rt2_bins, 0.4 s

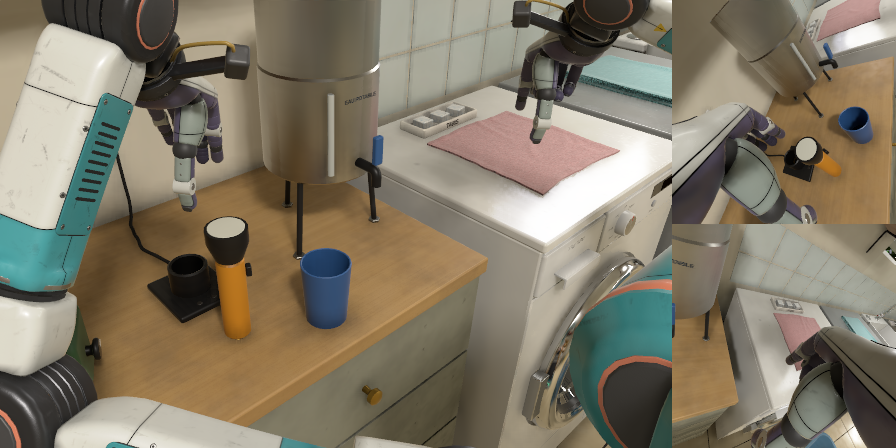R 594 66 279, 1 10 -99, 100 1 1, 53, tips 15 -2 122, 16 96 121, 6 36 87, -8 31 78, -19 32 71. L 380 451 293, 0 0 -100, -100 -1 0, 84, tips 15 2 122, 21 -97 121, 4 -97 123, -12 -97 120, -28 -96 101. Camera -166 275 581, 84 5 -53, 6 -100 0

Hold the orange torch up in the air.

0 102 186 106 183 123 129 171 128 137 128 128 119 129 128 128 128 128 128 128 128 128 128 143 129 113 128 128 137 45 128 125 128 128 131 129 128 131 128 128 131 128 128 130 129
